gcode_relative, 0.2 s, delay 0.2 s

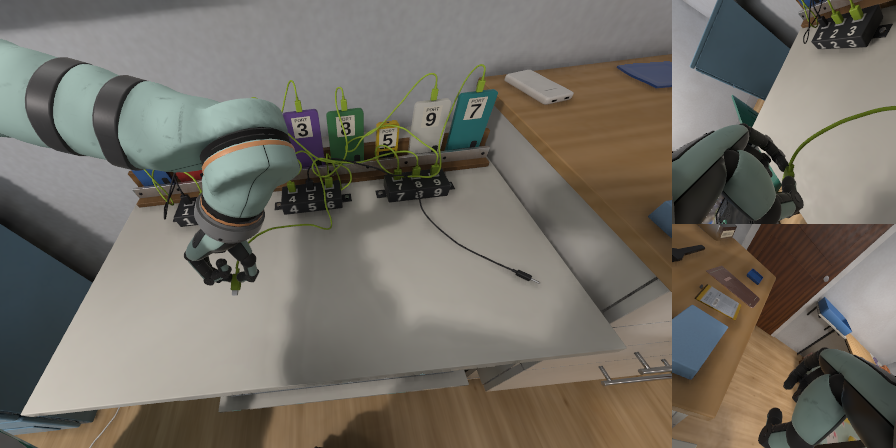R 445 -326 215, 0 0 -100, -1 -100 0, 15, tips 14 20 91, 14 59 92, 6 36 62. L 362 226 118, -18 -18 -97, 22 -97 14, 2, tips 14 -28 90, 17 -48 92, 6 -37 54. Base. Head 16 33. Camera 234 24 438, 61 23 -76, 26 -96 -8

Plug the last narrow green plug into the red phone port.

T1 G91 G1 X0.0 Y0.0 Z0.0 A0.0 B0.0 C0.0 S15.4
T2 G91 G1 X17.7 Y31.5 Z28.2 A1.9 B-8.7 C-3.7 S0.0
